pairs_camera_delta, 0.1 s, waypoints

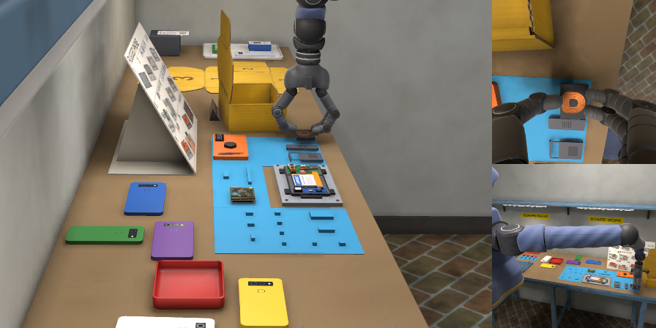R 146 -79 2051, -3 94 33, 100 1 4, 35, tips 0 -30 159, 15 28 160, -15 28 160. Base. Camera 622, 3 -94 -33

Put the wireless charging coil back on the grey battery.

position x=+0 y=-10 z=-22 rotation rx=+0.1 ry=-6.0 rz=-2.1 grip=-15 thumb thumb_x=+0 thumb_y=+2 thumb_z=-1 index index_x=+0 index_y=-1 index_z=-1 middle middle_x=+0 middle_y=-2 middle_z=+0 | base forward=+0 left=+0 turn_left=+0.0
